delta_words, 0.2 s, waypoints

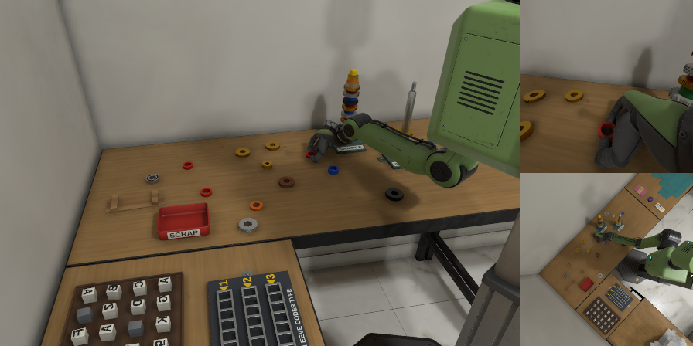R 148 703 1129, -51 86 -3, -6 0 100, 16, tips 17 24 107, 18 67 108, 6 44 64, -10 42 57. Base. Camera 704, -1 56 83, 100 2 0

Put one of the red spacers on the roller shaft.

R up 21 tipaway 0 close 14t500503498i501493497m500501499r500500500 B500500500
